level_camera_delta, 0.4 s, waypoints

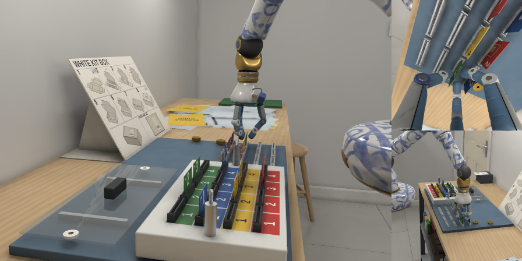R 147 241 1070, 0 100 -1, -98 0 22, 20, tips 0 -17 146, 15 9 146, -16 10 146. Base. Camera 298, 0 21 98, 100 -2 0

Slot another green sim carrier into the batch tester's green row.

R500503500500500500488t500507500i494497500m506496500 B500500500
